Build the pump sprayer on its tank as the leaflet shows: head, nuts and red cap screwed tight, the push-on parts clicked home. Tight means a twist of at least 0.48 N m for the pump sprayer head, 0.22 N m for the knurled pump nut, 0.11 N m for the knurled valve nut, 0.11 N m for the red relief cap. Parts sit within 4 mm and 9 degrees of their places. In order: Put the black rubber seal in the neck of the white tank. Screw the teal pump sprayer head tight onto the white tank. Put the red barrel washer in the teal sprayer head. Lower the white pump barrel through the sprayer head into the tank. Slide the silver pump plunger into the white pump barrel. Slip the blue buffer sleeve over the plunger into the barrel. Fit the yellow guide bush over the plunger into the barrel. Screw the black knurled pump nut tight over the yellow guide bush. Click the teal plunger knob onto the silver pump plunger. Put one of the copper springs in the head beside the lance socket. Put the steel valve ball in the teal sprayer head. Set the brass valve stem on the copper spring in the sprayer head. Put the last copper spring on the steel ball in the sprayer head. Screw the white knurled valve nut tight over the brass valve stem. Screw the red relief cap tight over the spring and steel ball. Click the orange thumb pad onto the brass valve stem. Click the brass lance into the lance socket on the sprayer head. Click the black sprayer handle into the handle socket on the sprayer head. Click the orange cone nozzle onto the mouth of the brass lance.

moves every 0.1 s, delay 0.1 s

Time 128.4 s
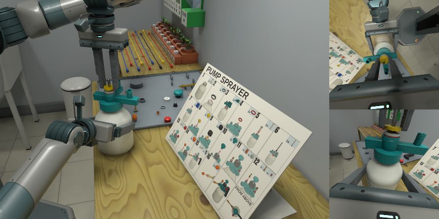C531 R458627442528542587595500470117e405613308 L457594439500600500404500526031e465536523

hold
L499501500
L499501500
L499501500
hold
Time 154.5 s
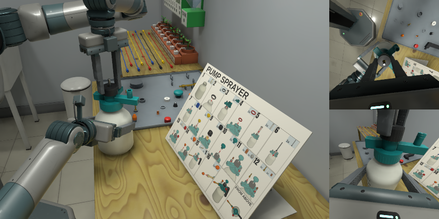C531 R458627442528542587595500469117e405613308 L457596439500600500582500557048e468548521

L499500500500546500500e501506498
hold
hold
hold
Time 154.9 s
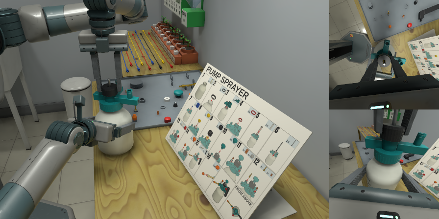C531 R458627442528542587595500469117e405614308 L457596439500600500600501503048e468551520

hold
hold
L499499499500500500514
L499499499500500500510
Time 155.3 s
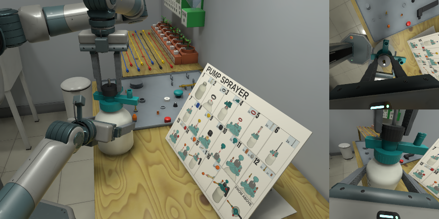C531 R458627442528542587595500469117e405614308 L457596439499600500600501500048e468551520

hold
hold
L498499500500497499500
L499499500500483499500
L499499500501466499500
